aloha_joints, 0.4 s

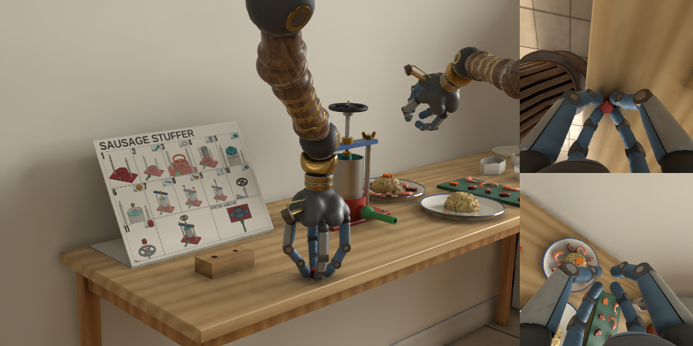R joints 77 -20 -35 109 7 -42 61, 582 -498 249, 70 -37 -61, -41 -91 8, 28, tips 0 -24 179, 24 0 179, 0 24 179, -23 0 179. L joints 51 52 -139 88 41 -52 -62, 434 199 20, 0 0 -100, 70 71 0, 24, tips 0 23 179, 22 0 179, 0 -21 180, -22 0 179. Torso joints 661. Base. Camera -421 1427 591, 62 -75 -24, -77 -64 0
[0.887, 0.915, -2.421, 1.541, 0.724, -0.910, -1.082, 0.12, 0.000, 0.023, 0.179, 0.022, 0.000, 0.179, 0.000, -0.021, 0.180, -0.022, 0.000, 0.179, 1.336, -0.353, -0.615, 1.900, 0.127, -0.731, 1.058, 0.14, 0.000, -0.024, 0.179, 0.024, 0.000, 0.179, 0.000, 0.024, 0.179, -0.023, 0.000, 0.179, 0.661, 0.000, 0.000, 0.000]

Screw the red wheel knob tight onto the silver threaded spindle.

[0.886, 0.914, -2.421, 1.540, 0.723, -0.910, -1.082, 0.03, 0.000, 0.003, 0.168, -0.008, 0.000, 0.161, 0.000, 0.008, 0.161, 0.007, 0.000, 0.161, 1.336, -0.353, -0.614, 1.900, 0.127, -0.731, 1.058, 0.14, 0.000, -0.023, 0.179, 0.024, 0.000, 0.179, 0.000, 0.024, 0.179, -0.023, 0.000, 0.179, 0.661, 0.000, 0.000, 0.000]
